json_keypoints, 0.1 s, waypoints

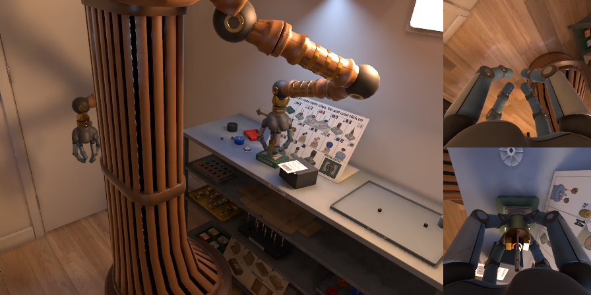R 494 -124 868, 0 1 -100, 76 -65 0, 44, tips 0 -31 178, 32 0 179, 0 32 178, -31 0 179. L -115 559 702, 0 0 -100, 98 17 0, 30, tips 0 25 179, 24 0 179, 0 -25 179, -25 0 179. Base. Camera -653 -1023 1589, 60 66 -45, 76 -65 5
{"right": {"points": [494.0, -124.5, 988.4, 469.7, -102.8, 868.5, 518.3, -144.8, 868.3], "thumb": [0.0, -31.4, 178.0], "index": [32.2, -0.2, 178.8], "middle": [0.5, 32.4, 177.8], "ring": [-31.3, -0.4, 178.8]}, "left": {"points": [-114.7, 558.6, 821.6, -90.2, 562.9, 701.6, -139.6, 554.3, 701.6], "thumb": [0.0, 25.0, 178.6], "index": [24.5, 0.0, 178.9], "middle": [0.0, -24.8, 179.0], "ring": [-24.8, 0.0, 179.0]}, "base": [0.0, 0.0, 0.000]}

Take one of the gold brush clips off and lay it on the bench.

{"right": {"points": [494.2, -124.5, 986.0, 475.6, -107.2, 866.1, 512.9, -140.2, 865.9], "thumb": [0.0, -18.5, 172.0], "index": [10.1, 0.2, 168.2], "middle": [0.2, 13.6, 168.8], "ring": [-9.5, -0.3, 168.3]}, "left": {"points": [-114.7, 558.1, 822.1, -90.4, 562.4, 702.1, -139.2, 553.8, 702.1], "thumb": [0.0, 24.5, 179.4], "index": [24.5, 0.0, 179.2], "middle": [0.0, -24.5, 179.2], "ring": [-24.4, 0.0, 179.2]}, "base": [0.5, 0.6, 0.000]}
